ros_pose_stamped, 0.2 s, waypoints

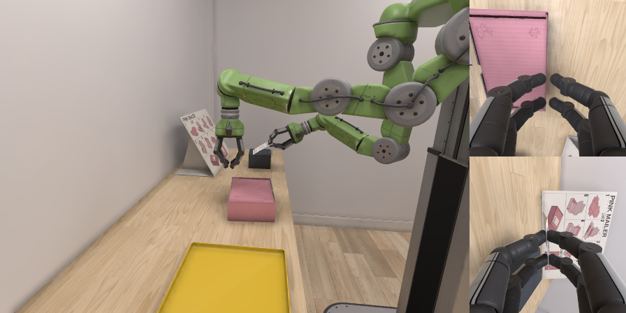R 471 -378 149, 90 3 -44, 44 2 90, 0, tips 18 -6 146, 18 5 147, -18 6 145, -18 -4 146. L 614 -8 156, 0 0 -100, 100 7 0, 4, tips 19 10 146, 18 -10 147, -18 -9 146, -18 10 146. Base. Camera 497 867 418, 11 -96 -26, -99 -12 1
right_pose: {position: {x: 0.4709, y: -0.3781, z: 0.1495}, orientation: {x: 0.589, y: 0.609, z: 0.380, w: 0.371}}
right_gripper: {position: 0.0000}
right_thumb: {thumb_x: 0.0185, thumb_y: -0.0059, thumb_z: 0.1457}
right_index: {index_x: 0.0184, index_y: 0.0048, index_z: 0.1465}
right_middle: {middle_x: -0.0184, middle_y: 0.0062, middle_z: 0.1455}
right_ring: {ring_x: -0.0184, ring_y: -0.0045, ring_z: 0.1459}
left_pose: {position: {x: 0.6144, y: -0.0076, z: 0.1565}, orientation: {x: 0.682, y: 0.732, z: 0.001, w: 0.000}}
left_gripper: {position: 0.0044}
left_thumb: {thumb_x: 0.0188, thumb_y: 0.0104, thumb_z: 0.1461}
left_index: {index_x: 0.0184, index_y: -0.0101, index_z: 0.1468}
left_middle: {middle_x: -0.0184, middle_y: -0.0094, middle_z: 0.1464}
left_ring: {ring_x: -0.0184, ring_y: 0.0098, ring_z: 0.1463}
base: {forward: 0.0000, left: 0.0000, turn_left: 0.000}

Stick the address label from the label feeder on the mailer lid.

right_pose: {position: {x: 0.4872, y: -0.3313, z: 0.1506}, orientation: {x: 0.589, y: 0.612, z: 0.382, w: 0.365}}
right_gripper: {position: 0.0006}
right_thumb: {thumb_x: 0.0185, thumb_y: 0.0089, thumb_z: 0.1381}
right_index: {index_x: 0.0184, index_y: -0.0200, index_z: 0.1322}
right_middle: {middle_x: -0.0184, middle_y: -0.0159, middle_z: 0.1333}
right_ring: {ring_x: -0.0184, ring_y: 0.0183, ring_z: 0.1329}
left_pose: {position: {x: 0.6144, y: -0.0077, z: 0.1564}, orientation: {x: 0.682, y: 0.732, z: 0.001, w: 0.001}}
left_index: {index_x: 0.0184, index_y: -0.0100, index_z: 0.1462}
left_middle: {middle_x: -0.0184, middle_y: -0.0098, middle_z: 0.1465}
left_ring: {ring_x: -0.0184, ring_y: 0.0094, ring_z: 0.1459}
base: {forward: 0.0000, left: 0.0002, turn_left: 0.000}
